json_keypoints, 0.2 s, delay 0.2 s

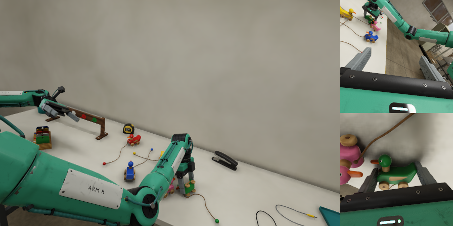R 642 -568 869, -16 -37 -91, 97 -24 -7, 81. L 558 31 1066, -20 -97 -13, -86 12 49, 110. Camera -38 -616 1451, 90 25 -35, 33 -93 17
{"right": {"points": [661.4, -523.9, 979.2, 593.5, -556.2, 873.0, 690.8, -580.8, 865.9]}, "left": {"points": [582.5, 147.9, 1080.7, 501.9, 39.1, 1097.7, 613.9, 23.9, 1033.3]}}

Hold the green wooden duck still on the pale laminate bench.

{"right": {"points": [659.0, -536.6, 1004.1, 599.3, -562.3, 893.4, 687.0, -585.2, 888.8]}, "left": {"points": [582.6, 148.1, 1080.6, 502.1, 39.2, 1097.6, 614.0, 24.0, 1033.3]}}
